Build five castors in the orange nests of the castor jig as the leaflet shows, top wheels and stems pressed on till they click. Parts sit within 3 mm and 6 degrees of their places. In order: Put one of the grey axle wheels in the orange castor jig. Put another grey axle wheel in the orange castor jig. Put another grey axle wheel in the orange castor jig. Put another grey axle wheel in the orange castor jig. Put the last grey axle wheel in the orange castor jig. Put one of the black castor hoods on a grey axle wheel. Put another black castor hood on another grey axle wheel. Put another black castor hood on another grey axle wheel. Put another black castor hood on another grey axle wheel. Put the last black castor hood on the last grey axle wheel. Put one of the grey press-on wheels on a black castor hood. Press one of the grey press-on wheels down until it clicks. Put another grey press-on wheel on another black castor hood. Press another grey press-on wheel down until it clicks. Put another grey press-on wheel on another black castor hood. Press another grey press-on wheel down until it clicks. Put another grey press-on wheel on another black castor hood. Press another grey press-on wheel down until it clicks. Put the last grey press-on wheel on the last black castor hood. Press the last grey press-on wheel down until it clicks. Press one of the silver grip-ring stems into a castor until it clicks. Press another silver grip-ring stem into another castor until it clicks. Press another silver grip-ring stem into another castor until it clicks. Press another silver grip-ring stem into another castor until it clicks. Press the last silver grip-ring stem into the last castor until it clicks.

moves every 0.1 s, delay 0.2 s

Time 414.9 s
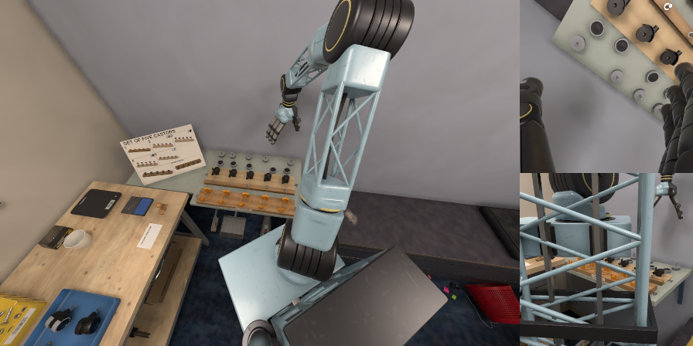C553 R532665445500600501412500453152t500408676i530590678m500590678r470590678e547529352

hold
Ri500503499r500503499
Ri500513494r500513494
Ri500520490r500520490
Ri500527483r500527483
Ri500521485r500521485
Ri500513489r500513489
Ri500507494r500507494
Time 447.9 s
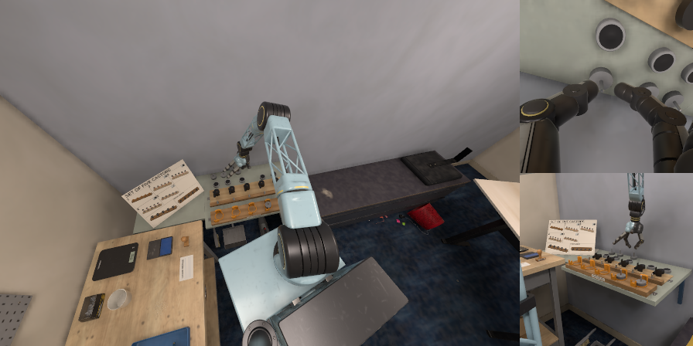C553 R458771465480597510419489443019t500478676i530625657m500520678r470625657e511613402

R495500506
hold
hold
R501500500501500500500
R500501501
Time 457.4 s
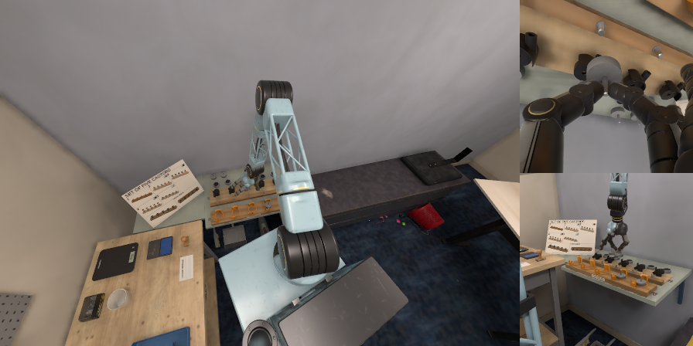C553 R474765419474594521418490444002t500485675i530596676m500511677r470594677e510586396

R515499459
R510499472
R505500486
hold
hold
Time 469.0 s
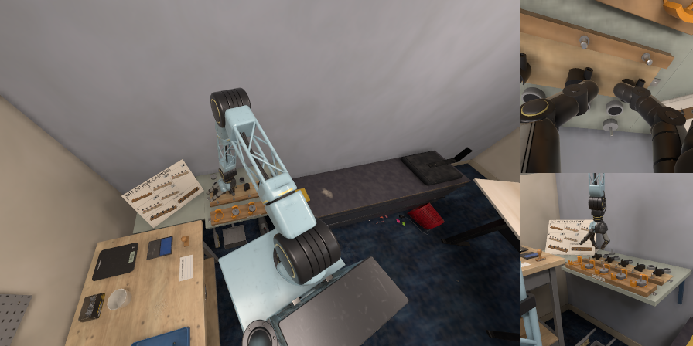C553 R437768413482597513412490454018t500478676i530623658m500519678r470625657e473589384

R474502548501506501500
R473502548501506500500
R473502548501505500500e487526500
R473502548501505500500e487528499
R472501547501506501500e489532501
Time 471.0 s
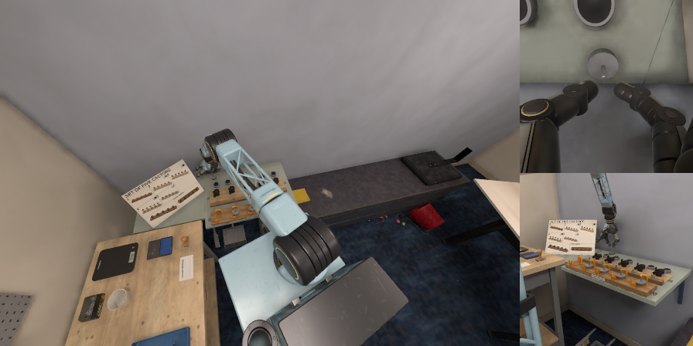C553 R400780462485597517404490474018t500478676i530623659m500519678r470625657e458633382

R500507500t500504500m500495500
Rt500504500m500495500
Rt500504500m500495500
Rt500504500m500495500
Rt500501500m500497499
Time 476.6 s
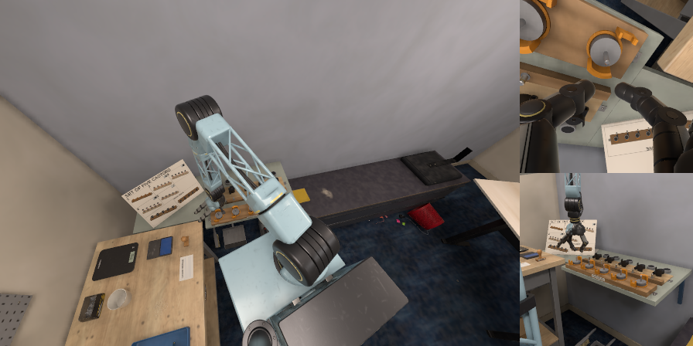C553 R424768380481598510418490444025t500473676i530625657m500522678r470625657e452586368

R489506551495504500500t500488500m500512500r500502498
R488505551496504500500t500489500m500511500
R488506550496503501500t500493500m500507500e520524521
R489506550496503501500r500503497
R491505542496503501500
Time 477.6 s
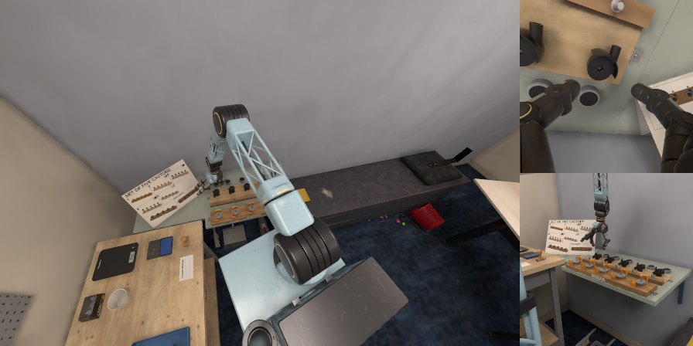C553 R414772424482598498413483454063t500455676i530625657m500542678r470622659e471605387

hold
R498513498503500500500
R497526496506500499500
R497534495505500499500
R498531497504500499500t500502500m500498500r500502498
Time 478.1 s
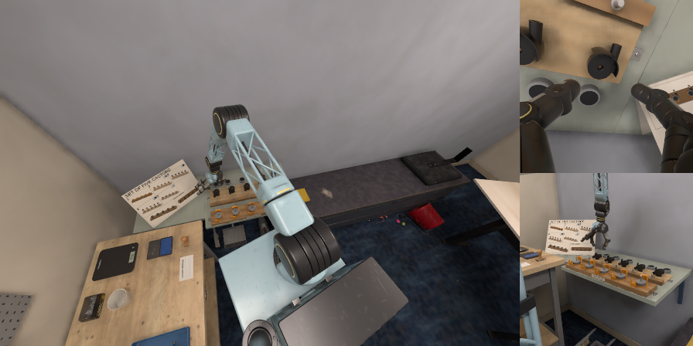C553 R413774424482598500413483454063t500455676i530625657m500542678r470622659e470606387

R501524500t500505500m500495500
R501516500t500505500m500495500
R500508500t500505500m500495500
R500503500t500505500m500495500
Rt500505500m500495500
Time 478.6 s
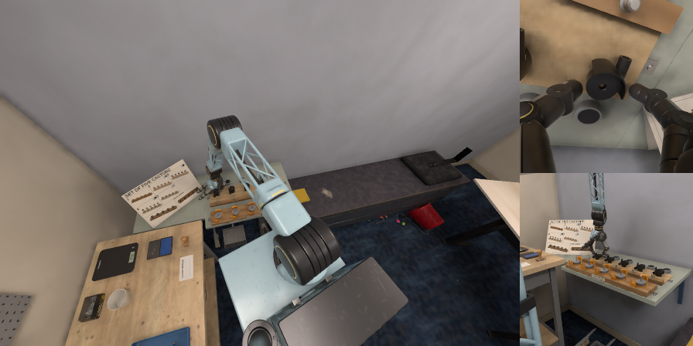C553 R412787423483598505413487453056t500459676i530625657m500539678r470621660e463616385

Rt500506500m500495500
Rt500501500m500499500
R500494500t500505499i500498502m500491498r500502498
R500483500t500511497i500493506m500483495r500498501
R500469500t500515496i500493506m500477493r500494504
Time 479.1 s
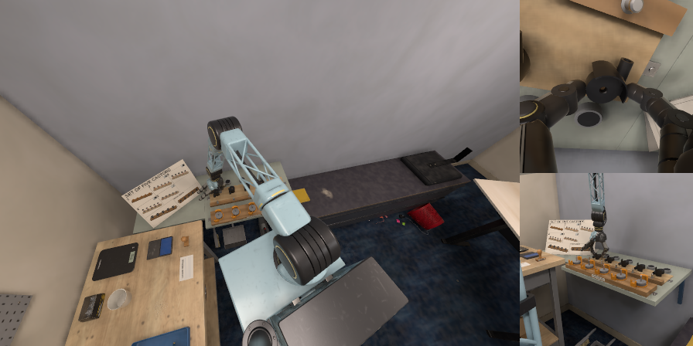C553 R413788423483598505413487453047t500463676i530625657m500534679r470621660e463617385

R500458498t500515496i500492506r500493505
R502457489t500516496i500492506m500478494r500495503
R506465473498500500500i500492506r500499501
R511479457497500500500i500492505r500501499
R513492448497500500500i500492505m500478493
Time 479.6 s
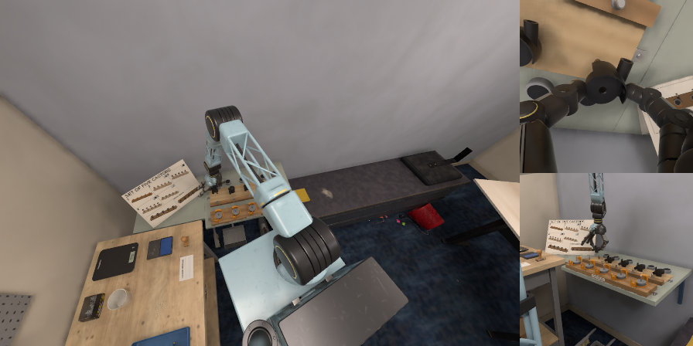C553 R413773422483598505413487453044t500464676i530615665m500532678r470608670e465602383

R514501444497500501500i500492505
R514503444496500501500i500492504r500496502
R513503450r500494503
R511502458497500500500i500496502r500494503
R507501471i500495502r500494503
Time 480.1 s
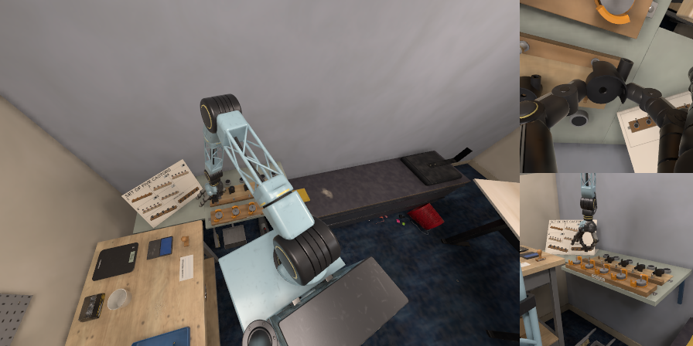C553 R418768400482598502413484454044t500465676i530604672m500532678r470608670e465591380

R503500486r500494503
hold
Rr500496502
hold
R500501498
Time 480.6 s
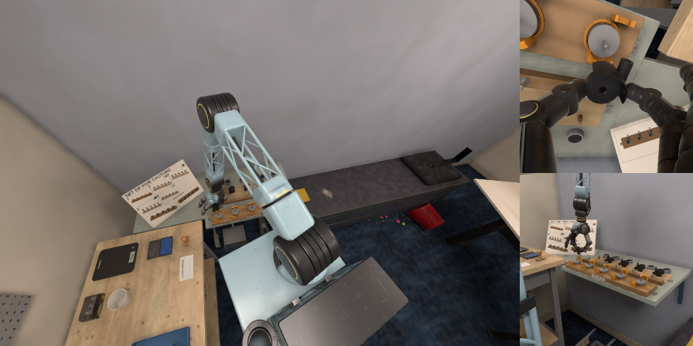C553 R422769384481598499413483454044t500465676i530595676m500532678r470598675e463589378

R503502487499499499500
R506505476
R506510474499499499500
R505514480499499499500
R503514489
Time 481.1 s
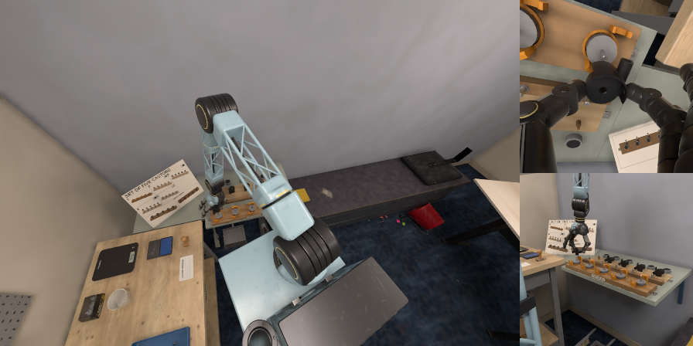C553 R423770379482598498413483454044t500465676i530595676m500532678r470596676e461589377

R501513496
R500515500
R500518500t500512497m500483495r500499500
R501518500t500504499m500494499
R500514501t500499500m500501500r500501500
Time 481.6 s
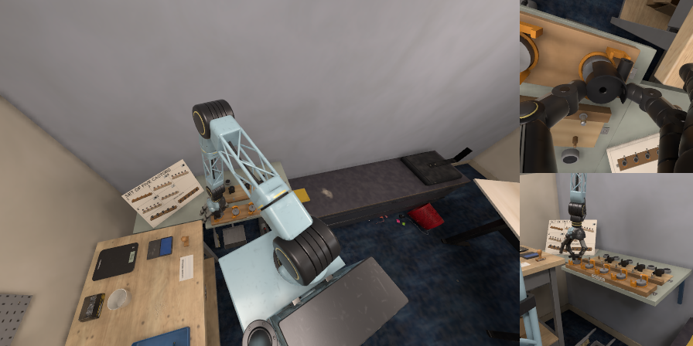C553 R424776374483599497413484453044t500465676i530595676m500532678r470596676e458595377

Rr500501500
R500502500t500499500
R500500500t500499500m500500499
Rt500497500m500502500
Rt500493500i500510495m500507500r500509495
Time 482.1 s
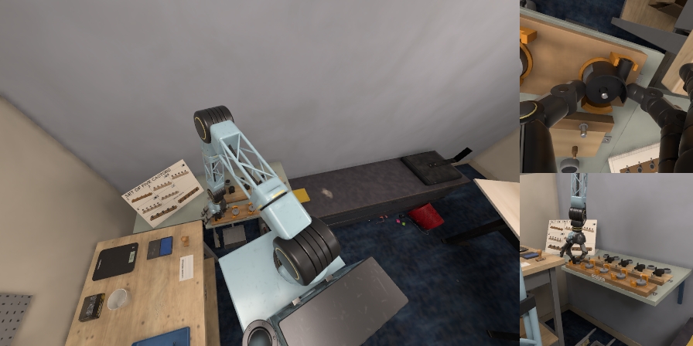C553 R425783374483599496413484453048t500463676i530595676m500534678r470596676e457601378

Rt500493500i500519489m500508501r500517490
R500499500t500496500i500520488m500505500r500517490
R500489500i500518488r500516489
R500475501i500511492r500513490
R503466508i500507494
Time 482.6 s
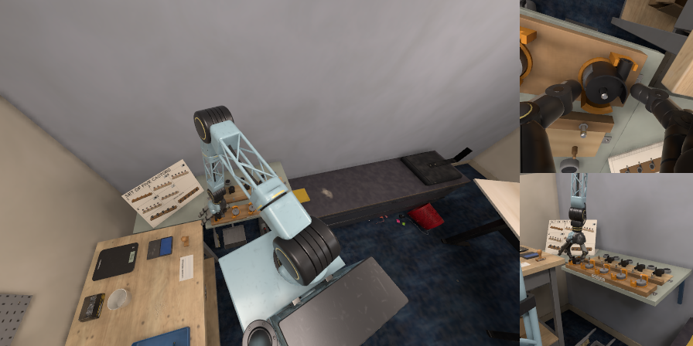C553 R425783374483599497413484453061t500456676i530614665m500541678r470612667e457601378

R507466519i500504496m500501500r500506495
R512478535500501500500t500499500
R515492548m500501500
R517502554
R517504556500500501500
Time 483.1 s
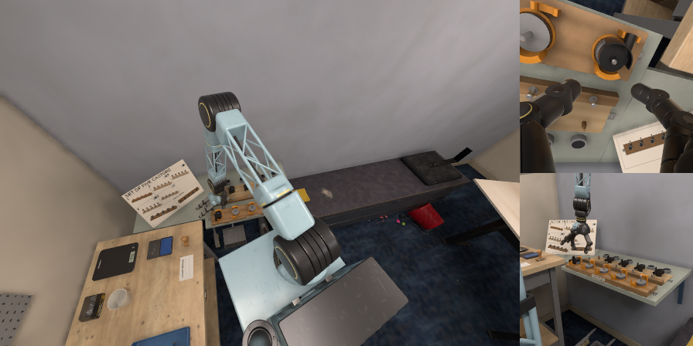C553 R428769384483599497413484454062t500456676i530624657m500542678r470624657e464589379

R517504555e533513521
R518504555501501501500e531514519
R517504555e530515517
R517504555
R516504548
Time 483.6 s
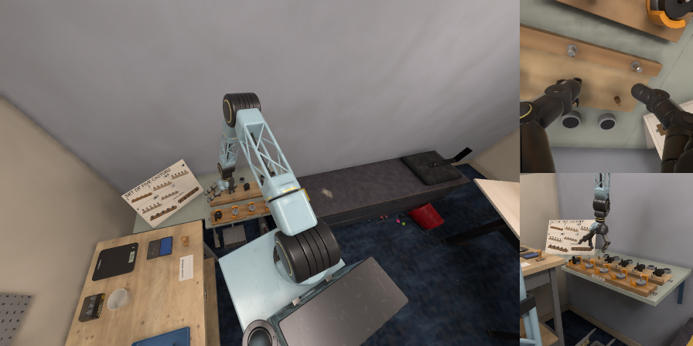C553 R436771412482598498413483454063t500456676i530624657m500542678r470625657e481594390

R513502540501501501500
R508502524
R503500510
hold
hold
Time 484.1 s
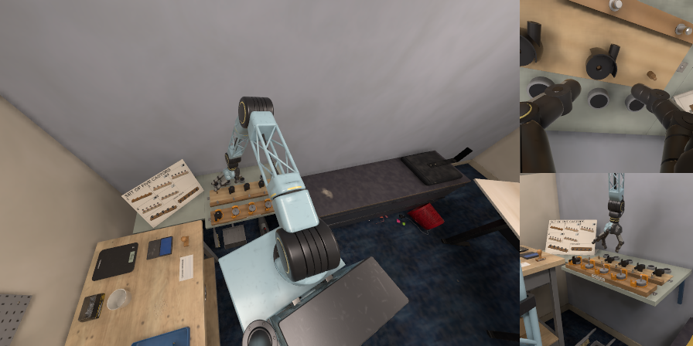C553 R442772431481598498413483455063t500456676i530624657m500542678r470625657e494601396

R500500500
R500504500501500500500
R498516498503500499500
R497527496505500498500
R497533496505500498500
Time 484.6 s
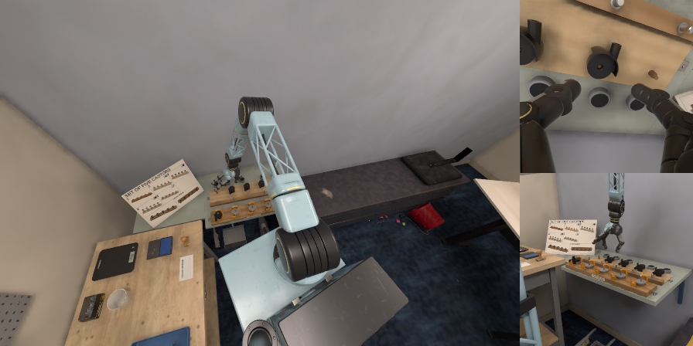C553 R442773432481598499413483454063t500456676i530624657m500542678r470625657e494601396

R499529498504500499500t500503500m500498500
R501522499t500505500m500495500
R501514500t500505500
R500507500t500505500m500495500
Rt500505500m500495500
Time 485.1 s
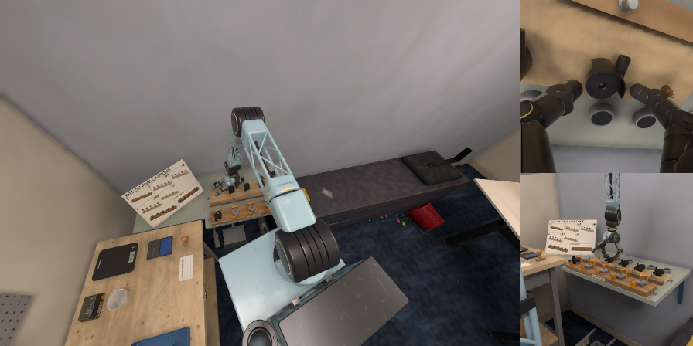C553 R442787431483598505412487454057t500459676i530624657m500539678r470625657e486611396

R500500500t500505500m500495500
R500500500t500505500m500495500
Rt500501500m500499500
R500492500t500506498i500498502m500491498r500497502
R500481500t500512497i500495504m500483495r500494505
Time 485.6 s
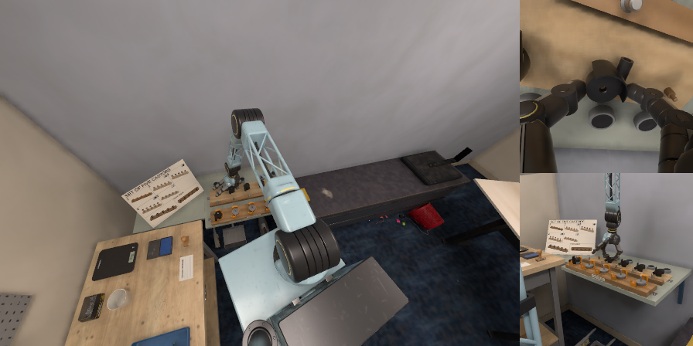C553 R442788431483598505412488454047t500463676i530624657m500534678r470625657e485613396

R500466500t500515496i500492506m500478493r500493506
R500456498i500492506r500492506
R503458486t500515496i500492506m500478494r500492506
R508468469498500500500i500492505r500492506
R512483453497500501500t500515496i500492505r500492505
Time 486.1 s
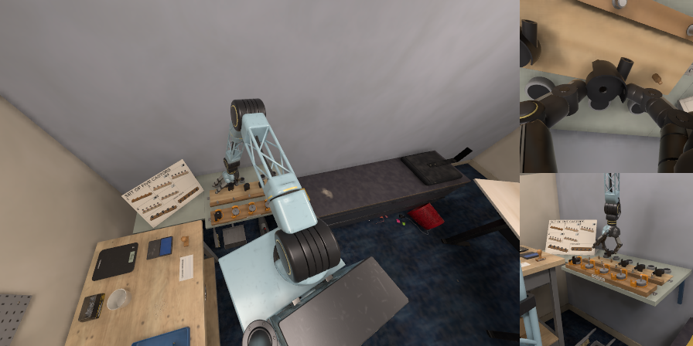C553 R442776430483598506412488454044t500465676i530617663m500532677r470617663e487602394

R513494447496500501500i500492505r500492505
R514502444496500501500i500494504r500492505
R514504445i500494504r500492505
R513503451497500500500i500494504
R510502459497500500500i500493504
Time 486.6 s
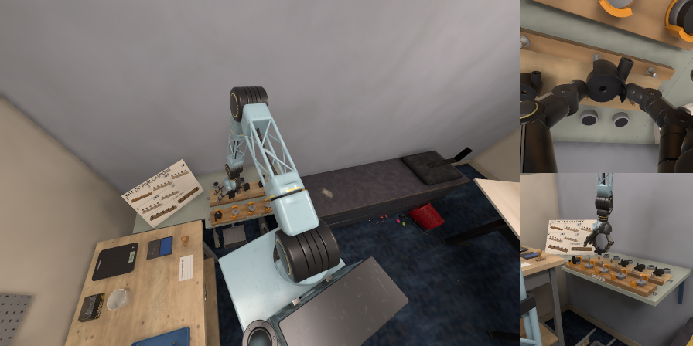C553 R448768406482598501412484454044t500465676i530605671m500532677r470604672e488589391

R506501475i500492504
R503501489
R501500498499499500500
R500500500
R500500501499500500500
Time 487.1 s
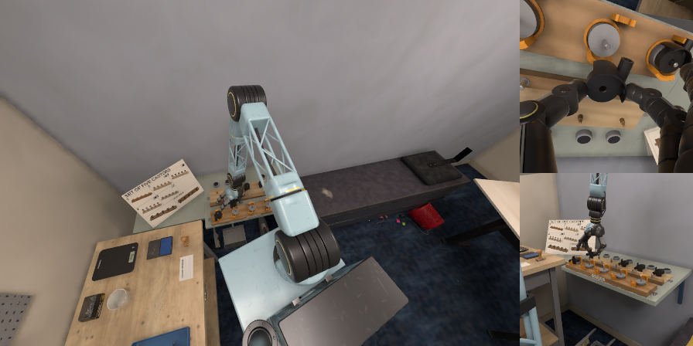C553 R451769391481598499413483455044t500465676i530595676m500532677r470599675e486587390

hold
hold
R503501486501499498500
R506503475501499496500
R505508472501499496500
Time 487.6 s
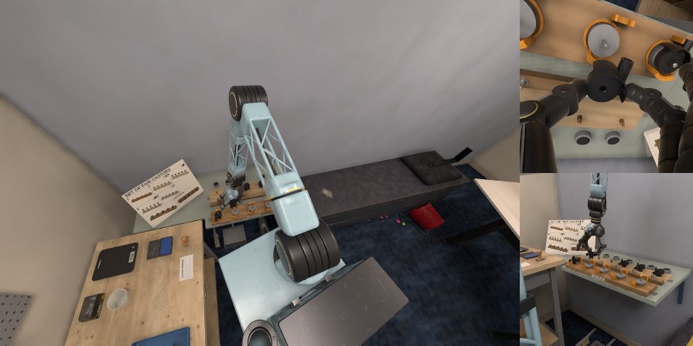C553 R451769392481598498413483455044t500465676i530594676m500532677r470599675e487588390

R503513479501499496500
R503514489e482512496
R501513496e492512501
R500514500
R500518499t500511497m500484496
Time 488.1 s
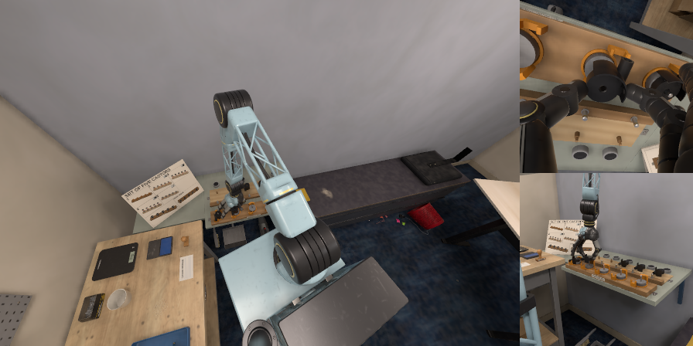C553 R454774381487599499413488453044t500465676i530594676m500532677r470599675e475590385

R500517500t500504499m500494499
R500514500t500499500m500501500
R501508500
Rt500499500
R500501500t500499500m500500499
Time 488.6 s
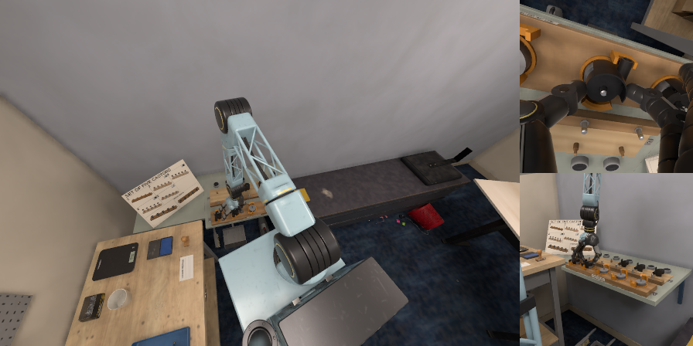C553 R454782381487599499413488453047t500464676i530594676m500534678r470600674e474598387

Rt500497500m500502500
Rt500493500i500510495m500507500r500505497
Rt500493500i500519489r500511493
R500499500t500496500i500520488r500521485
R500488500i500518488
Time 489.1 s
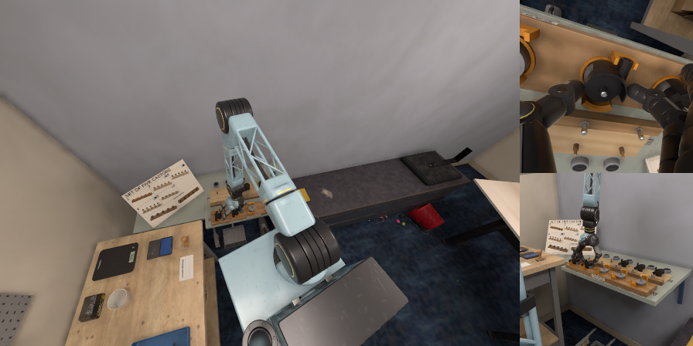C553 R454782381487599499413488453055t500459676i530600674m500538678r470603673e474599388

R500474501i500511492r500514489
R503466510i500508494r500506495
R507467520500500501500t500499500i500505496m500502500
R512479536
R516494548499501501500m500501501
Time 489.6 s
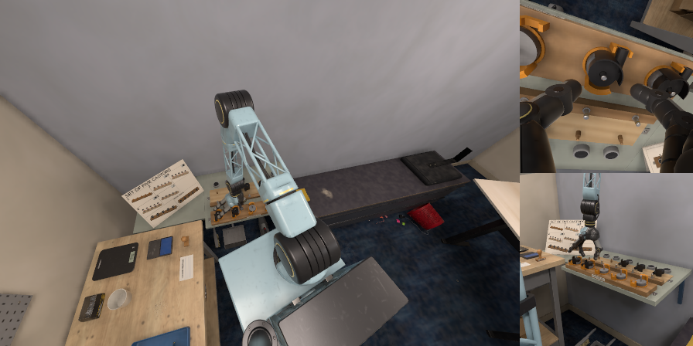C553 R454772384487599500413488453061t500457676i530623658m500541677r470624657e476591386

R517503555499501502500t500499500
R517505556
R518505555500500502500
R518505555500500502500
R518504555500501502500
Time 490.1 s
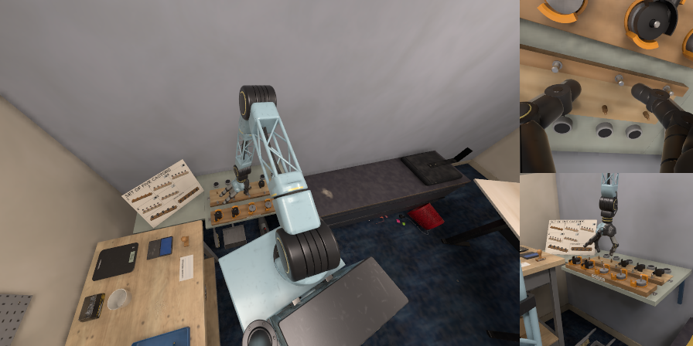C553 R462770408485599499413486453063t500456676i530625657m500542678r470624657e495589393

R517504554500501502500e535518511
R515504548
R511503538500501501500
R507502523
R504501509
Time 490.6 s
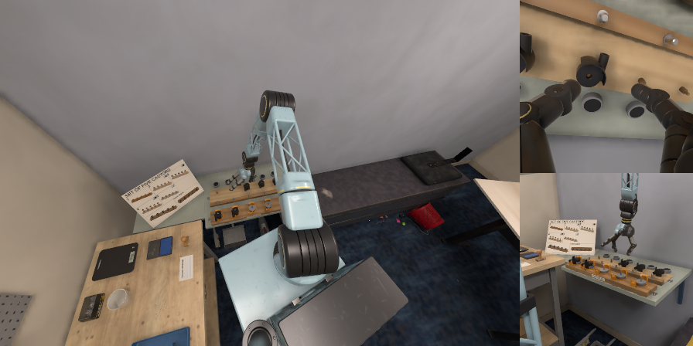C553 R470772435482598498413483454063t500456676i530625657m500542678r470624657e514598400

hold
hold
hold
R499513498503500500500
R498526496506500499500
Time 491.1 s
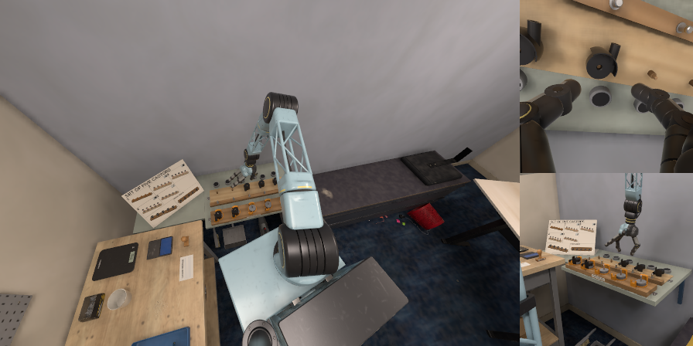C553 R472772439482598498412483455063t500456676i530625657m500542678r470624657e518601401

R497534495506499498500
R498530498t500502500m500498500
R500523499502500499500t500505500m500495500
R502516500m500495500
R500509500t500505500m500494500
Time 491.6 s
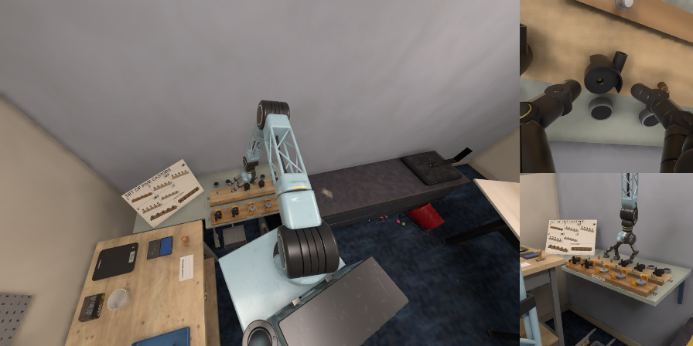C553 R471785438483599504413487453061t500456676i530625657m500541678r470624657e511608402

Rt500505500m500494500
Rt500505500m500494500
Rt500505500m500494500
Rt500501500m500498499
R500494500t500506499i500498502m500489497r500497502
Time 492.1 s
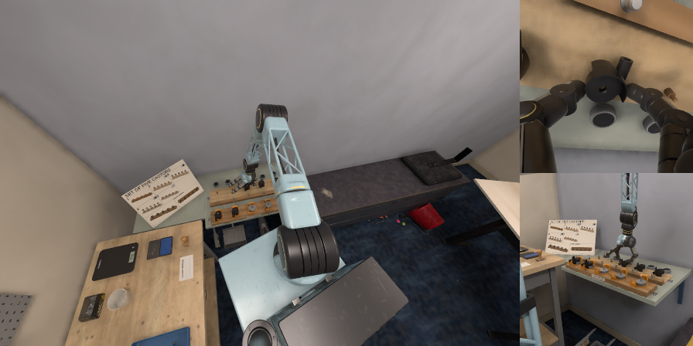C553 R471788438484598505412488453047t500463676i530625657m500534679r470624657e510612402

R500483500t500511497i500494505m500481494r500493506
R500469499t500515496i500491508m500477493r500492506
R500458498i500492507m500479494r500492506
R503457489499500501500t500516496i500492506m500478494r500492506
R507465473498500501500i500492505r500492505
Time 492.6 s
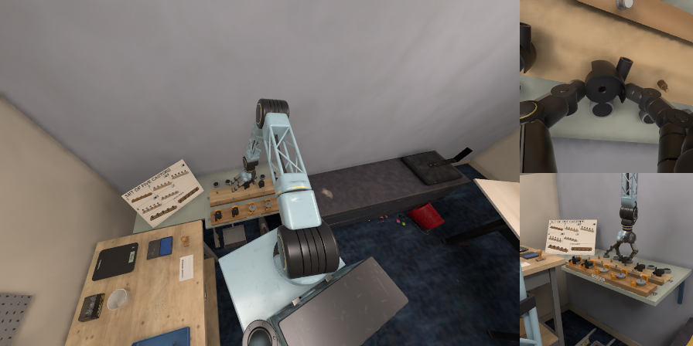C553 R471780438484598506412488453044t500464676i530618663m500531678r470617663e510606401

R512480457497500501500r500492505
R513493448497500500500i500499500m500478493r500492505
R514501444496500500500r500492505
R513503444496500501500r500492505
R513503449497500501500r500492504
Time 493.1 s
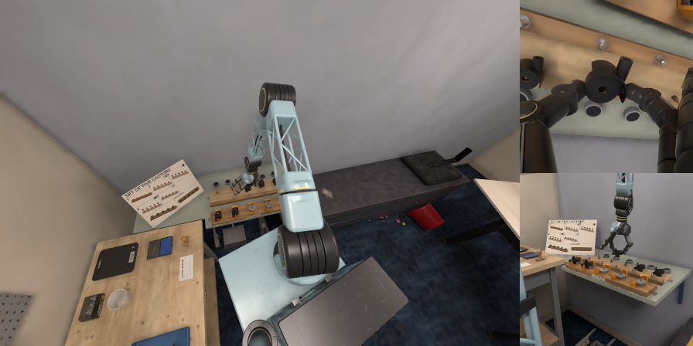C553 R475768423482598503412486454044t500464676i530604673m500531678r470606670e513589397

R511502457497500501500
R507502471
R503501487r500498501
hold
R500500500
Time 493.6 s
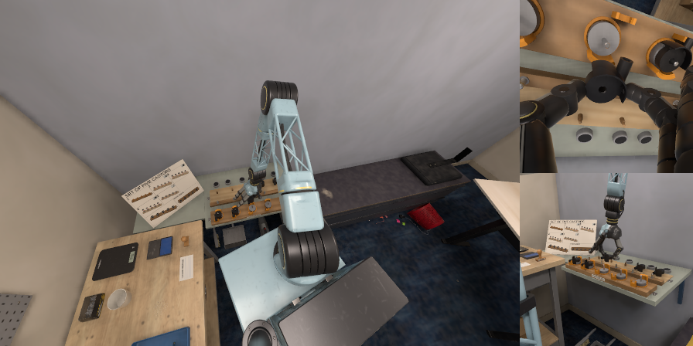C553 R481769399481598499413483455044t500464676i530602674m500531678r470596676e515587397

hold
R501500498
R503502487499500499500
R505504476
R505510474500499499500
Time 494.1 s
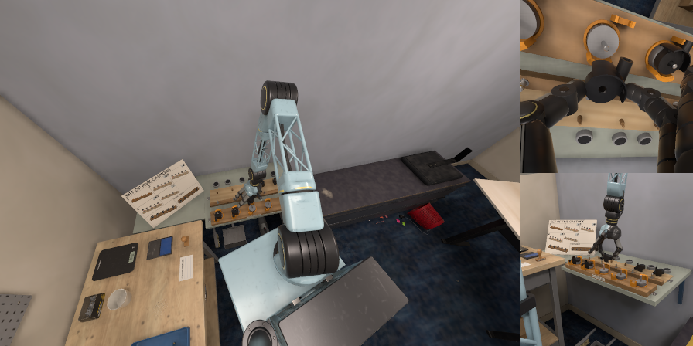C553 R481769398481598499413483455044t500464676i530602674m500531678r470595676e515588397

R504514481500499499500
R502514490
R501512497e499513504
R500515499
R500518500t500512497i500505497m500483495
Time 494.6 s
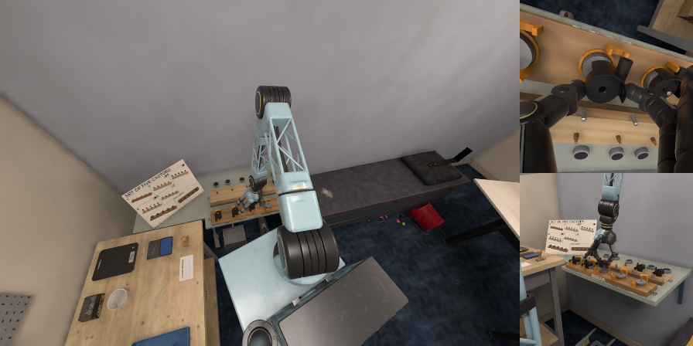C553 R483775389483598498413484454044t500464676i530602674m500531678r470595676e510592397

R500518500t500504499i500502499m500494499
R500513501t500499500i500500501m500501500
R500507500
Rt500499500
R500500500t500499500i500501500m500500499
